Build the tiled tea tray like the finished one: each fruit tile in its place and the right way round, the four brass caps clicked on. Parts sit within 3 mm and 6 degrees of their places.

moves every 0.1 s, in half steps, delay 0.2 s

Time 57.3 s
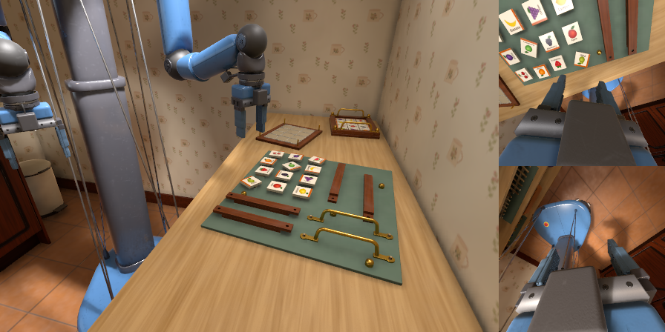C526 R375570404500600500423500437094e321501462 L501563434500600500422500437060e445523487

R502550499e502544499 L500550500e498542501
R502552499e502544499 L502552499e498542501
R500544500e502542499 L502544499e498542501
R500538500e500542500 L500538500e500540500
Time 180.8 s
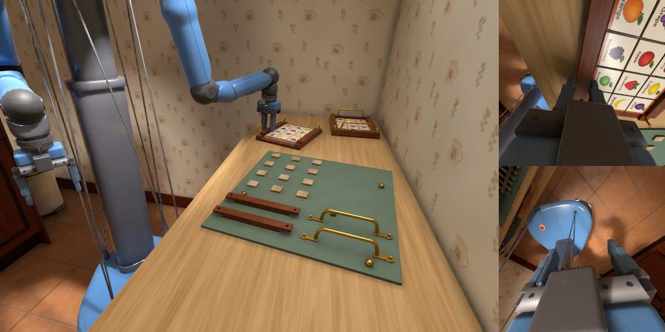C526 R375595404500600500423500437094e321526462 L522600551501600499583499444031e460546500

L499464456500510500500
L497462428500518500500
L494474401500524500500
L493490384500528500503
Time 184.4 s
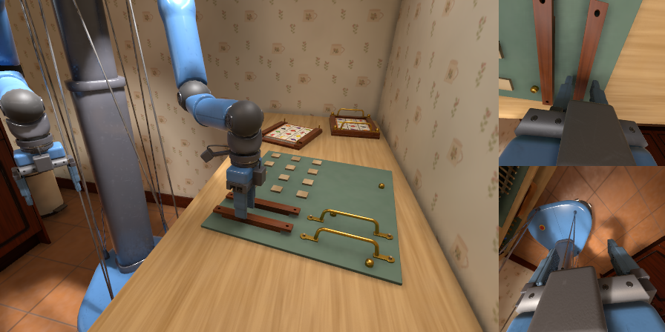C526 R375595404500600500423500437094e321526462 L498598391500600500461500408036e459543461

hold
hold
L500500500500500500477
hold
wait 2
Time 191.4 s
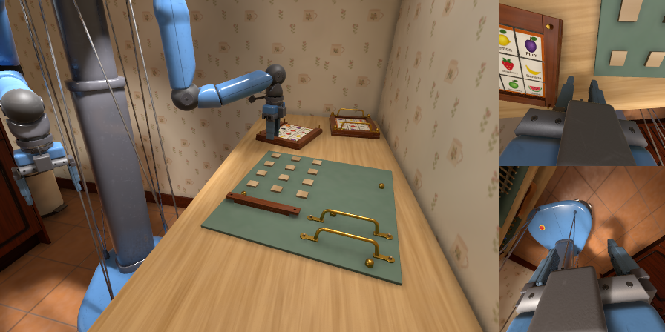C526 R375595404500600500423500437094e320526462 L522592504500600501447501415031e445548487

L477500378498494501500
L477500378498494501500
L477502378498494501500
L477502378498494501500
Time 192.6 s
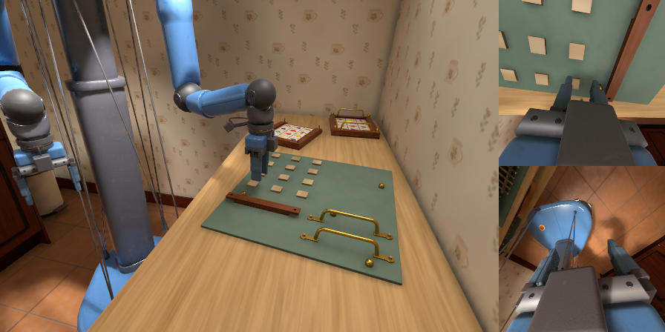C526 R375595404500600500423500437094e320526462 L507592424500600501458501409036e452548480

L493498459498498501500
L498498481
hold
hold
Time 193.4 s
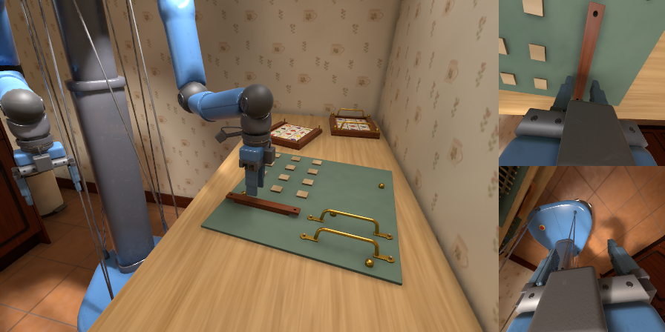C526 R375595404500600500423500437094e321526462 L504592408500600500461500408036e457546470

L500534500
L500526500
L500516500
hold
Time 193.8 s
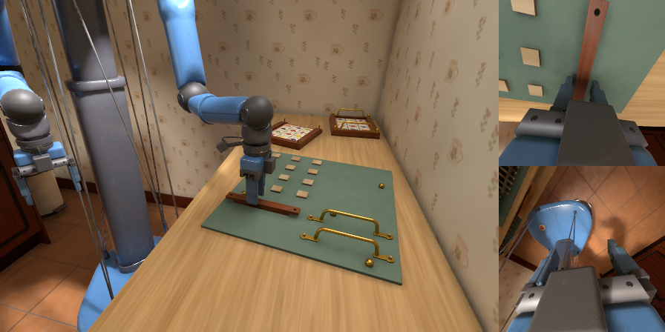C526 R375595404500600500423500437094e321526462 L504599407500600500461500408036e457546471

hold
L500498500499498498477
hold
L500500500500500500500
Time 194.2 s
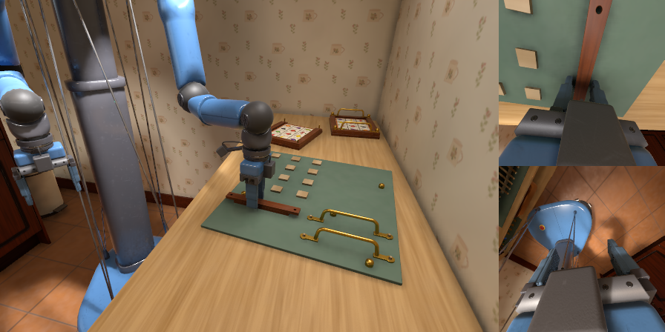C526 R375595404500600500423500437094e321526462 L504601407500600500461500408036e456546471

hold
hold
hold
hold
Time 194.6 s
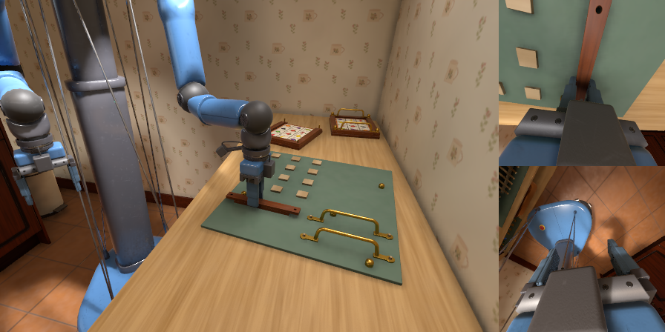C526 R375595404500600500423500437094e321526462 L504601407500600500461500408023e456546471

hold
L502488504
L504474513
L512458539500502500500
L522448565
L531458592500502500500
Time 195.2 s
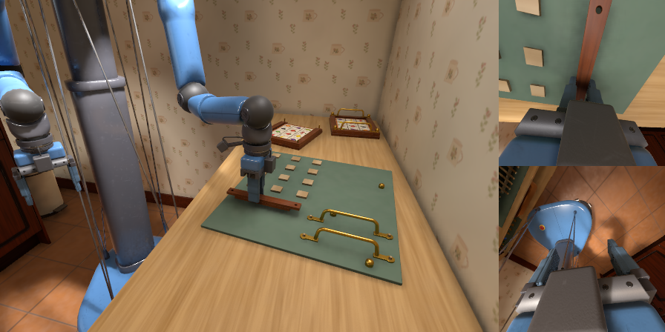C526 R375595404500600500423500437094e321526462 L505598410500600500461500408023e456546472

L535478610500504500500
L537492618502504499500
L540498620502504499500
L540500620503504501500
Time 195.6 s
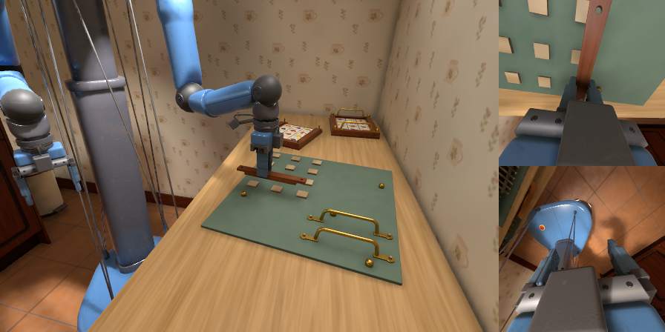C526 R375595404500600500423500437094e321526462 L512590430500600499459499409023e452548480

L540500620503504501500
L539500619502504499500
L538502621502504499500
L538502621502504499500
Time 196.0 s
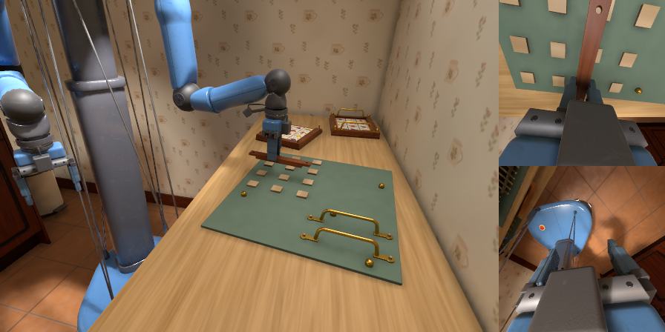C526 R375595404500600500423500437094e321526462 L520590453500600499457499410023e448548485

L540500620502504499500
L540500620502504499500
L540500620502504499500
L541500622502506499500
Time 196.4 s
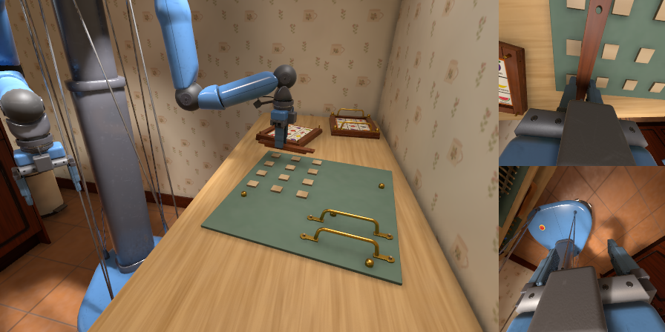C526 R375595404500600500423500437094e321526462 L529590483500600499453499411023e450548486

L541500622
L541500622502504499500
L542500620502504499500
L542500620502504499500
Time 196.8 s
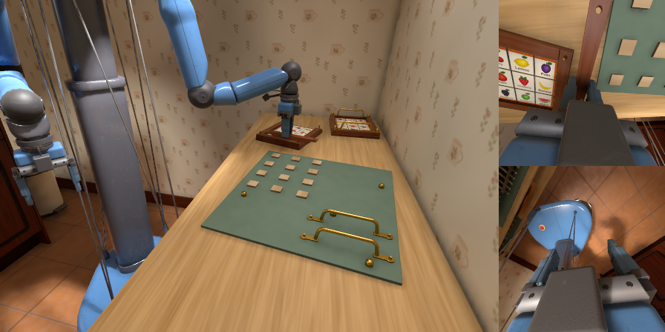C526 R375595404500600500423500437094e321526462 L537590509500600499451499413023e460547490

L541500622502504499500
L541500622502504499500
L540500620502504499500
L540498620502504499500
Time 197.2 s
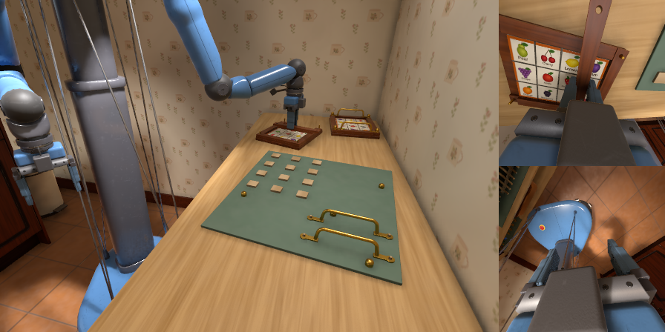C526 R375595404500600500423500437094e321526462 L546590535500600499448499415023e473543500

L539498619502504499500
L537502609502504499500
L531504592502504499500
L523506562
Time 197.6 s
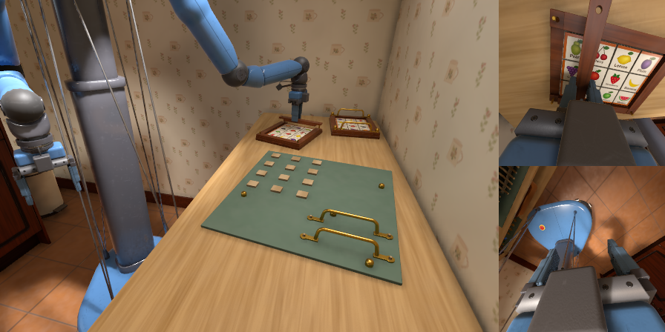C526 R375595404500600500423500437094e321526462 L554591561500600499445499416023e487533515

L514506533
L506502513
L502498504
hold
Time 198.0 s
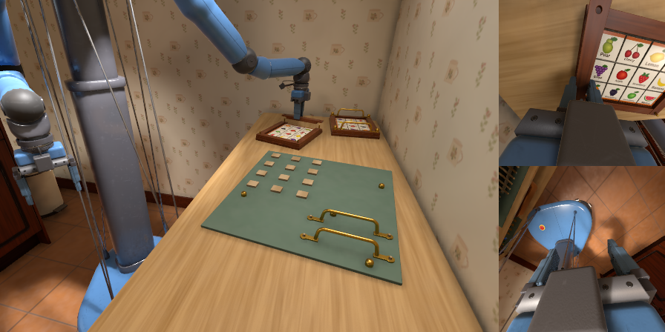C526 R375595404500600500423500437094e321526462 L559592573501600500444500417023e495523525

hold
L500504500
L500510500
L500514500
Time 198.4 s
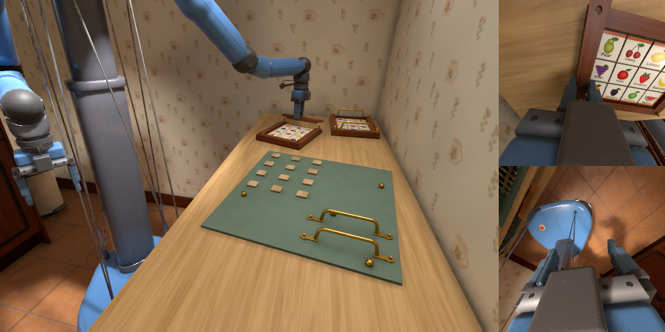C526 R375595404500600500423500437094e321526462 L559592573501600500444500417023e495523525

L499518498
hold
L500502500
L500500500
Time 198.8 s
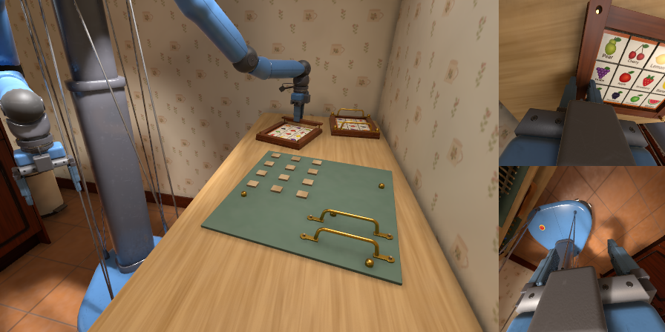C526 R375595404500600500423500437094e321526462 L558595573501600500444500417023e495522525

hold
L500500500
L500506500
L500514500
L501518502
L501518502
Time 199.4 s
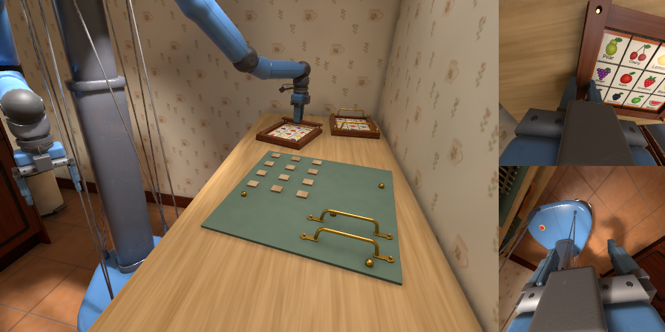C526 R375595404500600500423500437094e321526462 L558597573501600500444500417023e496522526

L500514500
L500508500500500500510
L500502500500500500508
hold
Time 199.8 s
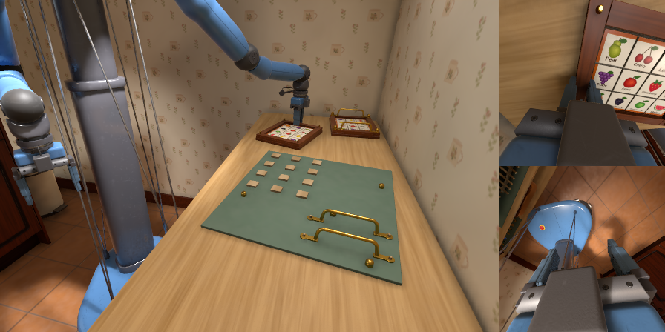C526 R375595404500600500423500437094e321526462 L559600573501600500444500417023e497520526

hold
hold
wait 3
L502488495
L501476484
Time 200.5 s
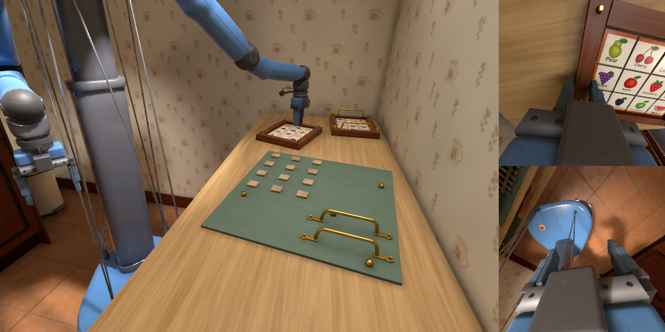C526 R375595404500600500423500437094e321526462 L559600573501600500444500417031e497520527

L499466456
L497462428499498498500
L497472402498498496500
L495486385496496497496
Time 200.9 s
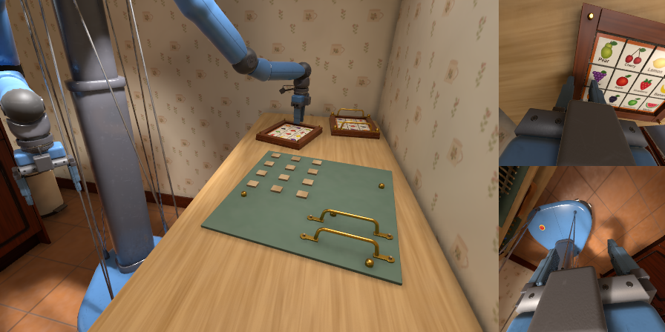C526 R375595404500600500423500437094e321526462 L559596569501600500444500417031e494525523

L496496377496496497500
L498498377496496497494
L497498375496496497500
L497498375496496497497
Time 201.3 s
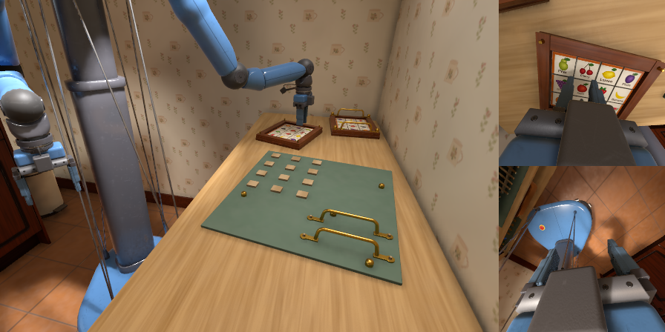C526 R375595404500600500423500437094e320526462 L558592545504600499447501415031e485536509

L497498375
L497498375496498497500
L498498377496496497500
L496498377496496497500
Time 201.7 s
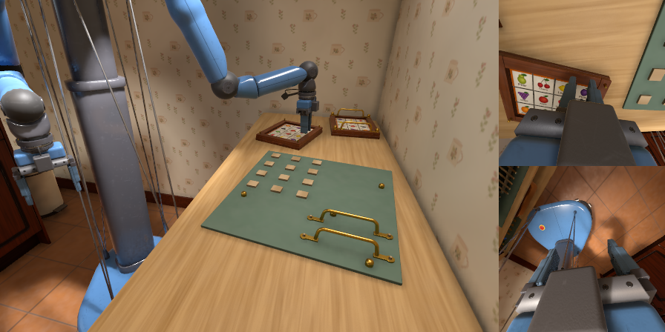C526 R375595404500600500423500437094e320526462 L558591518505600497449501414024e478541497

L496498377496496497500
L498496377497496495500
L498496377497496495500
L496496377496496497500
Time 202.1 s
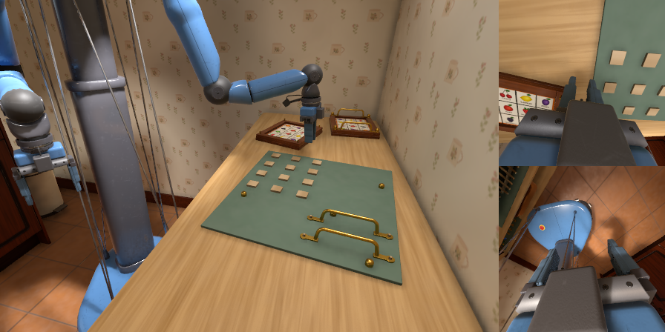C526 R375595404500600500423500437094e320526462 L557591490508600496451500413024e473544488

L498496377496498497500
L498498377496498497500
L499498378496496497500
L498496377496496497500
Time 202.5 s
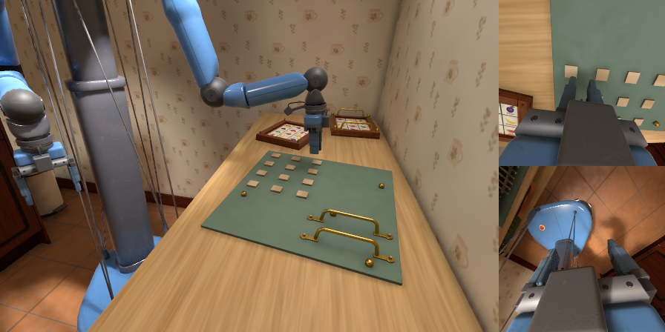C526 R375595404500600500423500437094e320526462 L556590463511599495454501411024e472544481

L498496377497496495500
L498496377
L498496377496498497500
L498496377496496497500
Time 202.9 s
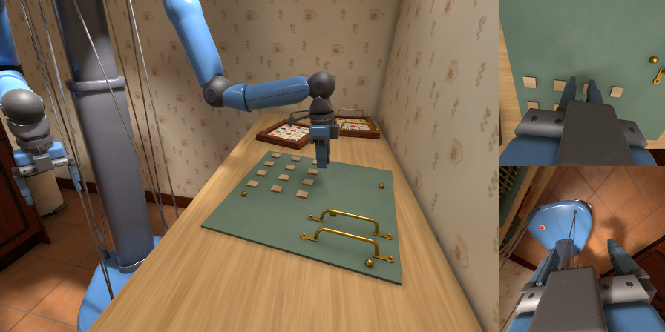C526 R375595404500600500423500437094e320526462 L556589436514599494457501410024e475542473

L497496379496496495500
L497496379497496495500
L497496388
L498494403496498497500
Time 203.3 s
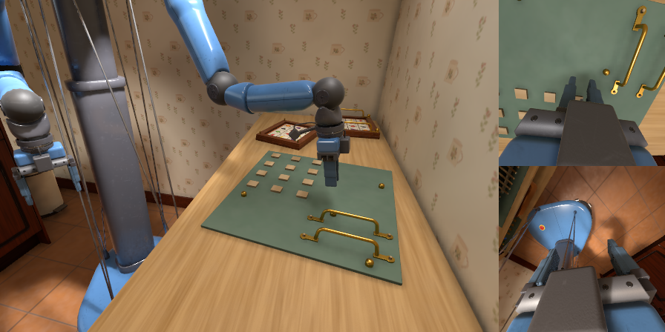C526 R375595404500600500423500437094e320526462 L555589409517598493459500409024e481536460

L499496434
L500498462
L501498484
hold
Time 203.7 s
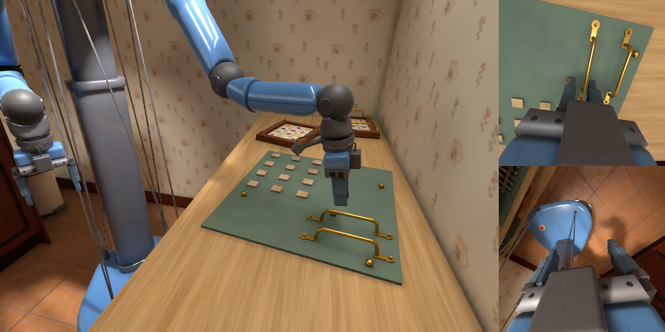C526 R375595404500600500423500437094e320526462 L555588388519598492461500408024e486529448

hold
hold
L500512500
L503526501
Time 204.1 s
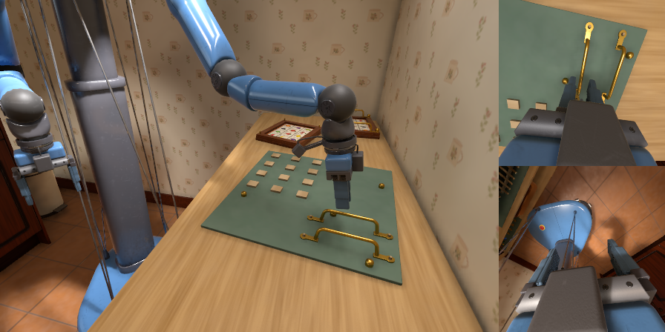C526 R375595404500600500423500437094e321526462 L555588386519598492461500408024e486527446

L503532501
L501530502
L501522502
L500514500
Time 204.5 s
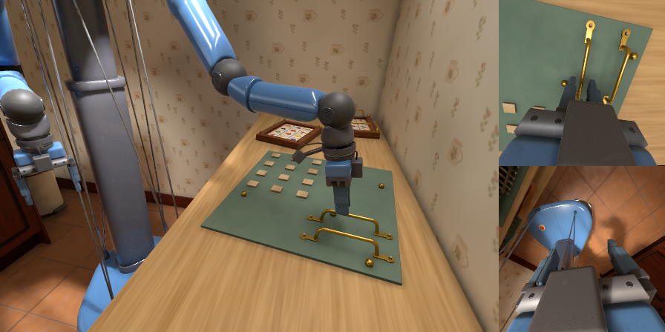C526 R375595404500600500423500437094e321526462 L555593386519598492461500408024e487527446

hold
hold
L500500500500498500476
hold
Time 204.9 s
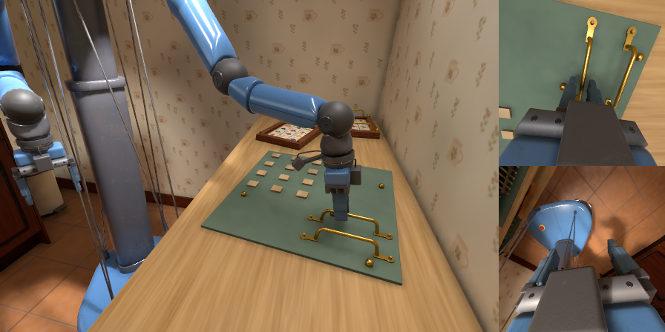C526 R375595404500600500423500437094e321526462 L555596386519598491461500408024e487526446

hold
L500498500
hold
hold
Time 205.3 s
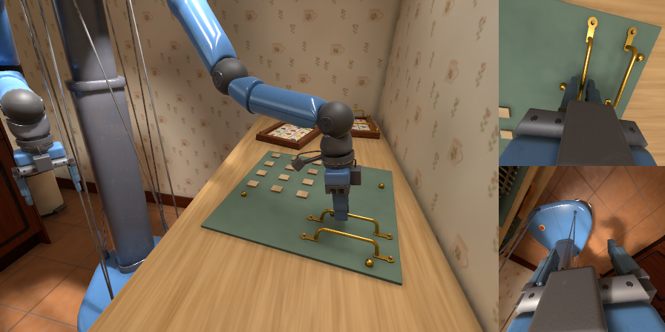C526 R375595404500600500423500437094e321526462 L555596386519598492461500408013e487526446

hold
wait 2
L500486500
L499474503
L499460512
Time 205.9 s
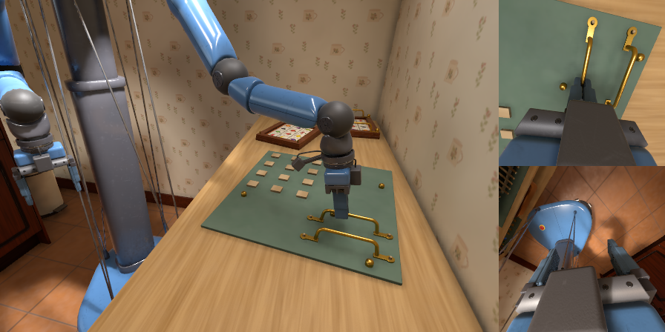C526 R375595404500600500423500437094e321526462 L555596386519598492461500408007e487526446

L500450527500502500500
L502458555
L502476583500502500500
L502490606500504500500
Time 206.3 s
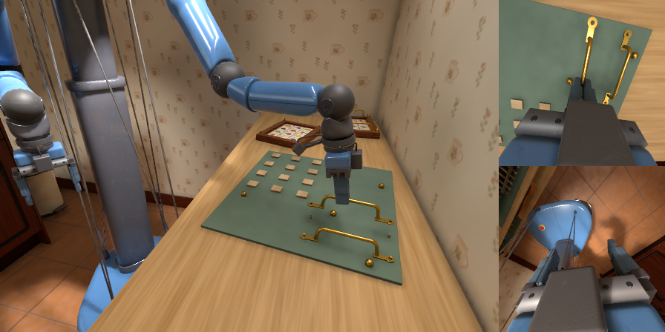C526 R375595404500600500423500437094e321526462 L555587390519598491461499408007e486529448

L501498617
L504502623502502499500
L504500623502504499500
L503500621
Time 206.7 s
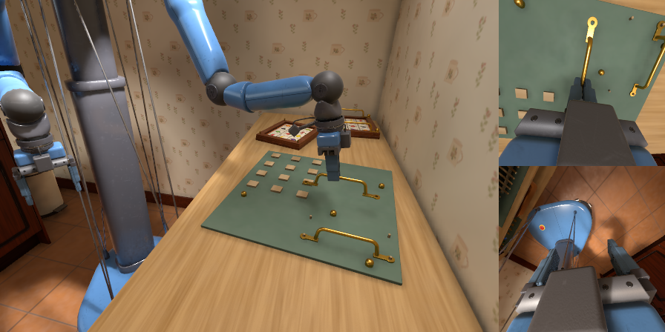C526 R375595404500600500423500437094e321526462 L556585414519598491459499409007e480537462

L503500621500504500500
L501500622501504502500
L504500623503504501500
L504500623
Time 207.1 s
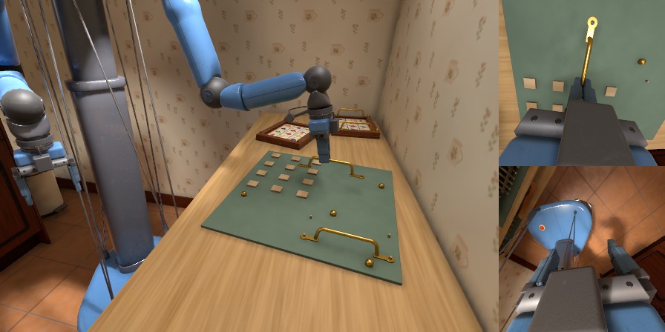C526 R375595404500600500423500437094e321526462 L556585440519598490456499410007e473543474

L503500621500502500500
L503500621500504500500
L503500621502504499500
L502500623502502499500
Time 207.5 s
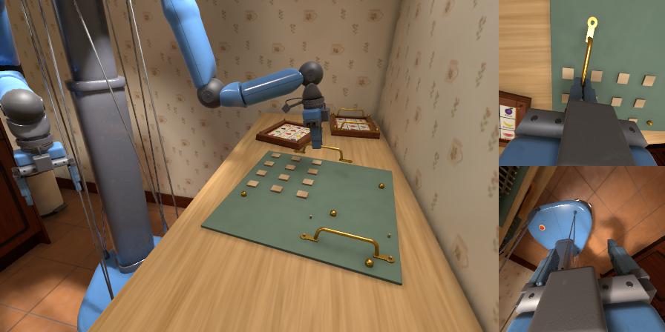C526 R375595404500600500423500437094e321526462 L557585467518598489453499412007e469545483

L504500623500502500500
L503500621500504500500
L503498621502504499500
L504498623503504501500
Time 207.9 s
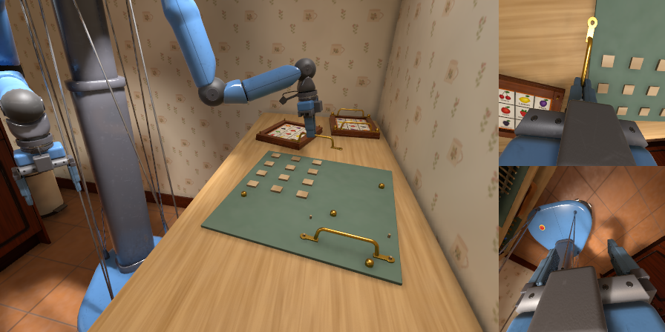C526 R375595404500600500423500437094e321526462 L557585494518598489451499413007e469545489

L504498623
L503498621502502499500
L503500621502504499500
L504500623
